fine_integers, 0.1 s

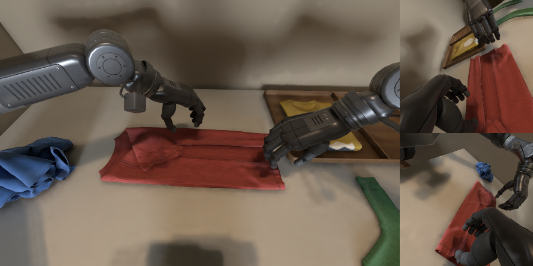R 404 -179 878, 0 0 -100, 0 100 0, 41, tips 15 19 124, 21 75 125, 4 75 125, -13 76 121, -28 78 109. L 507 58 887, 2 -6 -100, -36 93 -6, 45, tips 15 -17 124, 21 -77 125, 4 -77 126, -12 -77 122, -28 -80 109. Base. Head 0 36. Camera 199 27 1211, 65 -2 -76, 0 -100 2
40361,-17867,87810,-6,31414,-13,4116,1488,1893,12414,2133,7497,12543,365,7521,12503,-1279,7561,12146,-2763,7753,10916,50676,5794,88667,-5718,30807,-917,4513,1470,-1685,12428,2140,-7678,12528,384,-7718,12561,-1244,-7736,12193,-2777,-7958,10943,0,0,0,-21,6207

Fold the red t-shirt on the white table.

40329,-17810,87205,-8,31418,-6,4338,1488,1743,12414,2131,7559,12543,367,7570,12501,-1278,7622,12146,-2756,7770,10914,51705,3135,88668,-4235,31035,-684,4668,1474,-1617,12428,2137,-7696,12528,386,-7725,12558,-1243,-7796,12194,-2775,-8020,10942,-3,-12,3,-28,6211
